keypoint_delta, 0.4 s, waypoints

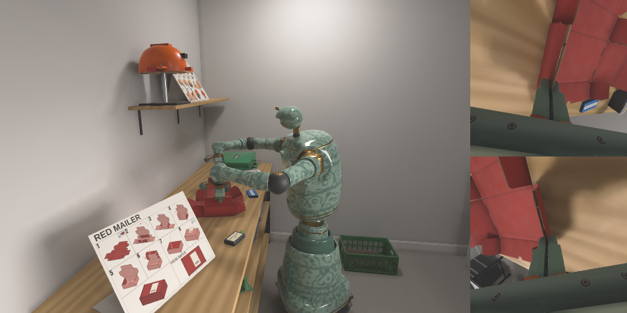R -117 550 1753, 3 86 -52, -5 52 85, 2. L -93 545 1366, -4 85 52, -4 -52 85, 2. Base. Camera 668, -1 23 97, 100 3 0

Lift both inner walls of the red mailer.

R500501499502478464496521536 L501504501495466558500535444 B500500500
